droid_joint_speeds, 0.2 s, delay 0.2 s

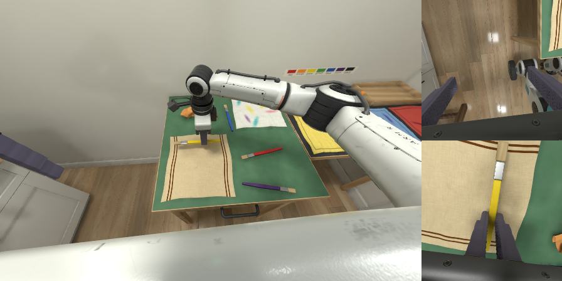R joints 76 12 -83 82 75 -91 -20, 478 -12 861, 1 0 -100, 100 -3 1, 13. L joints 18 113 -2 129 118 -89 35, 288 367 1054, 0 0 -100, 0 -100 0, 128. Torso joints 364. Base. Head -6 54. Camera 142 -7 1323, 58 -6 -81, -10 -100 0

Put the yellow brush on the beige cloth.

[-0.09, 0.01, -0.05, 0.03, -0.08, 0.08, 0.03, 0.92, 0.00, 0.00, 0.00, 0.00, 0.00, 0.00, 0.00, 0.00, 0.000, 0.000, 0.000, 0.00, 0.00, 0.00]
